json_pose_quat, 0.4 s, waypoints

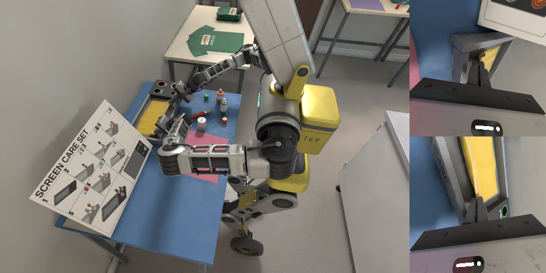R 542 -268 29, 73 22 -65, 67 0 74, 2. L 543 -50 28, 73 -16 -66, 67 0 74, 2. Base. Camera 168 583 839, 14 -62 -77, -98 -22 0
{"right": {"position": [0.542, -0.268, 0.029], "rotation": [0.214, 0.609, 0.674, 0.359], "gripper": 0.002}, "left": {"position": [0.543, -0.050, 0.028], "rotation": [0.338, 0.667, 0.622, 0.233], "gripper": 0.002}, "base": [0.000, 0.000, 0.000]}

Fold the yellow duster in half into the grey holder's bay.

{"right": {"position": [0.545, -0.268, 0.031], "rotation": [0.214, 0.610, 0.674, 0.358], "gripper": 0.014}, "left": {"position": [0.545, -0.049, 0.030], "gripper": 0.014}}
